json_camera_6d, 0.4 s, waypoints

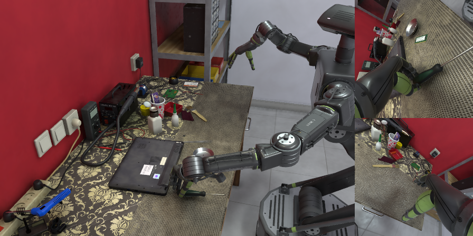R 327 -260 1694, 3 85 52, -96 -13 26, 96, tips 15 -12 123, 21 106 124, 4 106 125, -13 107 122, -28 104 102. L 15 264 1223, -28 82 50, -5 51 -86, 17, tips 15 -22 125, 21 -56 125, 4 -52 125, -13 -49 121, -27 -51 109. Camera 880, -2 -86 -52
{"right": {"position": [0.327, -0.260, 1.694], "rotation": [-0.285, 0.503, -0.816, -0.958, -0.126, 0.257], "gripper": 0.096, "thumb": [0.015, -0.012, 0.123], "index": [0.021, 0.106, 0.124], "middle": [0.004, 0.106, 0.125], "ring": [-0.013, 0.107, 0.122], "little": [-0.028, 0.104, 0.102]}, "left": {"position": [0.015, 0.264, 1.223], "rotation": [0.958, 0.268, 0.105, -0.050, 0.513, -0.857], "gripper": 0.017, "thumb": [0.015, -0.022, 0.125], "index": [0.021, -0.056, 0.125], "middle": [0.004, -0.052, 0.125], "ring": [-0.013, -0.049, 0.121], "little": [-0.027, -0.051, 0.109]}}

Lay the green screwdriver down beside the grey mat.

{"right": {"position": [0.327, -0.260, 1.694], "rotation": [-0.285, 0.503, -0.816, -0.958, -0.127, 0.257], "gripper": 0.096, "thumb": [0.015, -0.012, 0.123], "index": [0.021, 0.106, 0.124], "middle": [0.004, 0.106, 0.125], "ring": [-0.013, 0.107, 0.122], "little": [-0.028, 0.104, 0.102]}, "left": {"position": [0.024, 0.264, 1.223], "rotation": [0.976, 0.207, 0.065, -0.051, 0.511, -0.858], "gripper": 0.002, "thumb": [0.016, -0.044, 0.119], "index": [0.020, -0.044, 0.120], "middle": [0.005, -0.045, 0.121], "ring": [-0.013, -0.049, 0.121], "little": [-0.027, -0.051, 0.109]}}
